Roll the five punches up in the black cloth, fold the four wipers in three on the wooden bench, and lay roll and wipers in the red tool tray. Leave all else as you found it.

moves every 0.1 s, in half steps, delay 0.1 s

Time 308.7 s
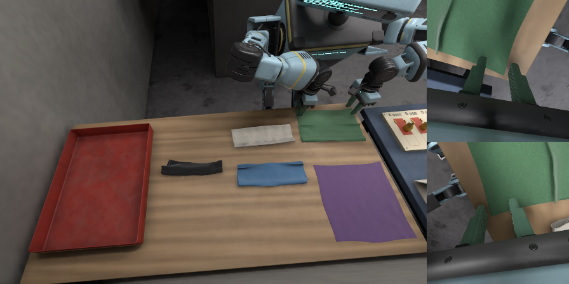C560 R589687393501600497494497400034e519606379 L648688394500600497486503599034e721608399

hold
R500504500
L500504500
hold
R500504500500500500497 L500504500500500500497
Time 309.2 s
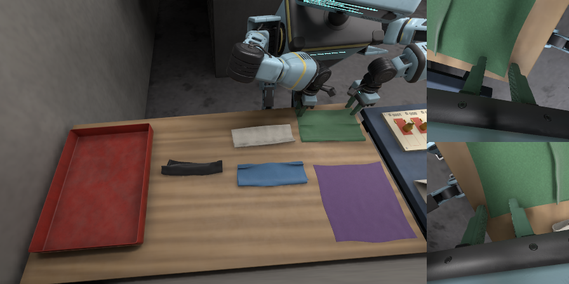C560 R589688393500600496494496400033e519607378 L648689394500600496486504599034e721609399

hold
R499504498500500500497 L499504498498500501497
R499504498500500500497
L501504497500500500497
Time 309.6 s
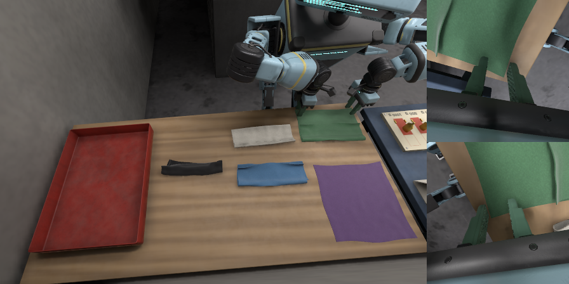C560 R590688393500600496494496400030e519607378 L648689394500600496486503599030e721609399

R499504498500500500497
L501504497500500500497
R500504500500500500497
L500504500500500500497
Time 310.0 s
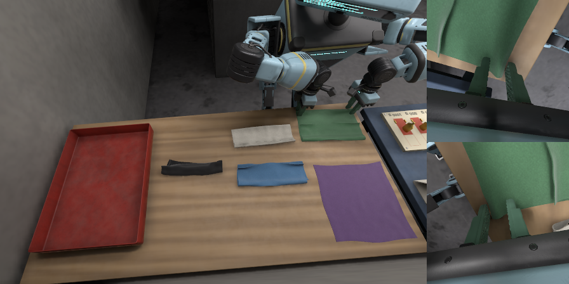C560 R589688393500600496494496400026e519607378 L648689394500600497486503599024e721609399

R498504501502500499497
L500504500500500500497
R498504501500500500497
L501504502500500500497
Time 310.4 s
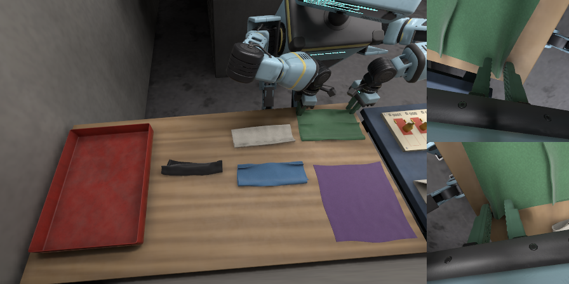C560 R589688393501600496494496400021e519607378 L648689394500600496486504599019e721609399

R500504500503500501497
L501504502502500499497
R499504503500500500497
L501504502502500499497
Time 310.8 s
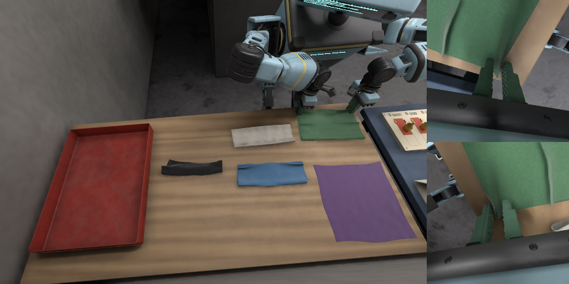C560 R589688393500600496494496400015e519607378 L648689394500600495485505599014e720609399

R499504503502500499497
L501504502500500500497
R500504500502500499497
L501504502503500501497
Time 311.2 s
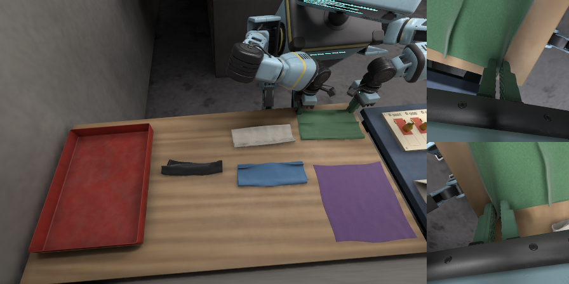C560 R589688393501600496494496400010e519607378 L648689394501600495485505599007e720609399

R500504500501500502497
hold
hold
hold
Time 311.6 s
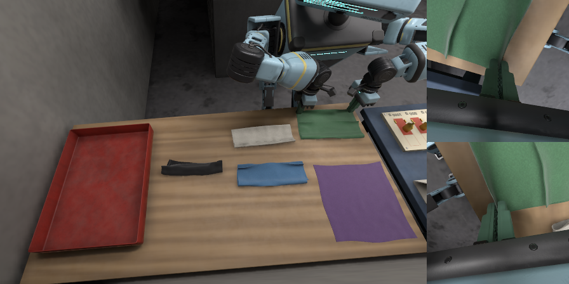C560 R589688393500600496494496400003e519607378 L648689394500600496485504599003e721609399

hold
R499496498506500500506 L499496498504502500500
R498488494511500500500 L500488494511504500500
R498476490515498501500 L498476490517506500500e501492504
R498470488520496501500 L497470486520508501500e501490504
